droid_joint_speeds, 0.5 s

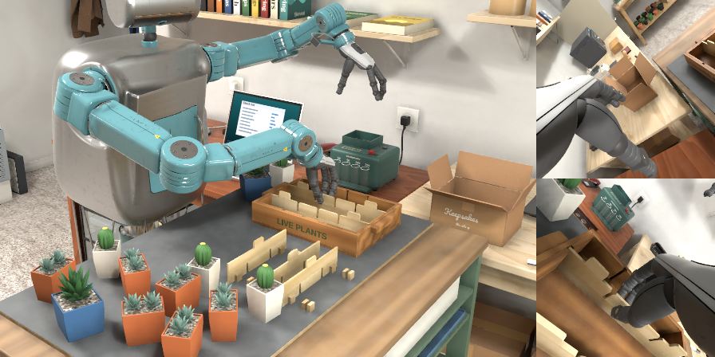R joints 77 5 -76 75 76 -54 -22, 504 128 61, 11 8 -99, 9 99 9, 13, tips 15 33 124, 21 61 125, 4 61 125. L joints 93 81 -60 114 80 -82 31, 468 400 264, 0 0 -100, -100 0 0, 96, tips 15 12 123, 21 -106 124, 4 -106 125. Torso joints 295. Base. Camera 1147 -1203 695, -48 79 -37, 85 52 1

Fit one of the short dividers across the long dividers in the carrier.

[0.10, 0.03, 0.06, 0.09, 0.01, -0.10, 0.12, 0.84, 0.000, 0.000, 0.000, 0.000, 0.000, 0.000, 0.000, 0.000, 0.000, 0.00, 0.00, 0.00, 0.00, 0.00, 0.00, 0.00, 0.00, 0.000, 0.000, 0.000, 0.000, 0.000, 0.000, 0.000, 0.000, 0.000, 0.000, 0.000, 0.000, 0.000]
